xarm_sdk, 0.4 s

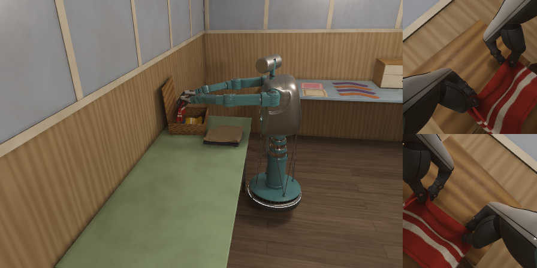R 829 -69 200, 60 10 -79, 78 13 61, 0, tips 14 35 124, 21 48 125, 9 52 125. L 819 58 200, 59 -11 -80, -78 14 -60, 0, tips 16 -37 125, 22 -51 126, 4 -51 123. Base. Camera 145 2289 1040, 20 -88 -43, -98 -20 -3
right.set_servo_cartesian([829.2, -69.1, 200.0, 142.6, 0.0, 99.1])
right.set_gripper_position(4)
right.move_thumb(13.5, 34.7, 124.2)
right.move_index(21.0, 48.5, 125.1)
right.move_middle(8.8, 51.7, 125.5)
left.set_servo_cartesian([818.7, 58.2, 199.6, -142.8, -0.1, -100.5])
left.set_gripper_position(0)
left.move_thumb(16.1, -36.7, 124.6)
left.move_index(21.6, -50.7, 125.8)
left.move_middle(3.9, -51.0, 123.3)
base.move(0.0, 0.0, 0.0)

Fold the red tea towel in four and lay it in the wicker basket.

right.set_servo_cartesian([835.6, -68.0, 169.2, 140.4, 0.4, 99.2])
right.set_gripper_position(0)
right.move_thumb(20.3, 74.0, 104.2)
right.move_index(18.1, 23.0, 111.1)
right.move_middle(5.2, 39.4, 118.6)
left.set_servo_cartesian([825.5, 58.8, 168.4, -140.5, 0.7, -100.5])
left.move_thumb(20.1, -75.1, 103.6)
left.move_index(17.5, -22.2, 109.6)
left.move_middle(4.6, -43.6, 119.2)
